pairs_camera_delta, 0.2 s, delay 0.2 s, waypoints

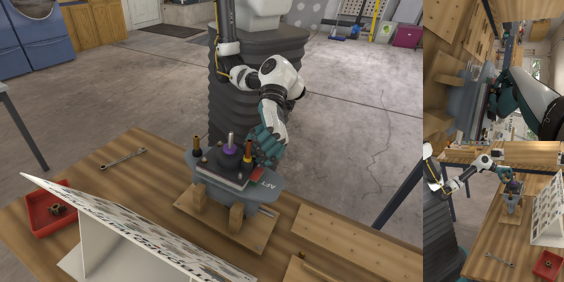R 92 43 547, -65 74 17, 45 55 -70, 6, tips 17 32 105, 18 62 108, 7 43 70, -10 40 63, -21 39 56. Base. Camera 562, 1 -79 -61

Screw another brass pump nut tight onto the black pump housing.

position x=+2 y=+1 z=-3 rotation rx=-0.3 ry=-23.5 rz=-18.2 grip=+2 thumb thumb_x=+0 thumb_y=-1 thumb_z=+1 index index_x=+0 index_y=+1 index_z=+0 middle middle_x=+0 middle_y=+0 middle_z=+3 ring ring_x=+0 ring_y=+0 ring_z=+2 little little_x=+0 little_y=+0 little_z=+2 | base forward=+0 left=+0 turn_left=+0.0
